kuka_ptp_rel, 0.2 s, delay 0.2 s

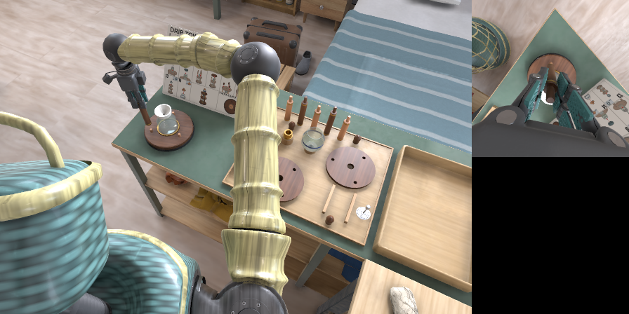R joints 105 5 68 77 110 75 -23, 793 180 214, -1 -1 -100, 100 -1 -1, 20. Torso joints 687. Camera 0 -215 1065, 54 3 -84, 3 -100 -2

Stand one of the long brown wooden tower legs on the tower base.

PTP_REL {A1 -0.33, A2 -0.01, A3 -0.26, A4 0.14, A5 -0.28, A6 -0.42, A7 0.14}
GRIP(0.0)
